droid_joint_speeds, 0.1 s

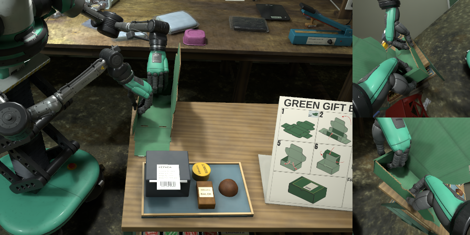R joints 65 19 -59 100 42 -84 31, 510 43 862, -10 -6 -99, 84 54 -11, 0, tips 16 39 124, 21 52 126, 5 50 123, -12 47 121, -28 50 109. L joints 36 43 -20 107 75 -81 -36, 496 182 851, 2 -2 -100, -40 91 -3, 12, tips 15 -34 122, 20 -61 124, 5 -62 123, -12 -62 120, -28 -63 110. Torso joints 204. Base. Camera 976 -828 1639, -27 72 -64, 92 39 6

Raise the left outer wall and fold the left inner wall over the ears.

[0.00, 0.00, 0.00, 0.00, 0.00, 0.00, 0.00, 1.00, 0.000, 0.000, 0.000, 0.000, 0.000, 0.000, 0.000, 0.000, 0.000, 0.000, 0.000, 0.000, 0.000, 0.000, 0.000, 0.02, -0.01, 0.00, -0.04, 0.00, 0.00, -0.03, 0.80, 0.002, 0.030, 0.012, 0.003, -0.030, 0.008, -0.005, -0.001, 0.010, -0.010, 0.008, 0.010, 0.000, 0.035, -0.005, 0.000, 0.000, 0.000, 0.00]
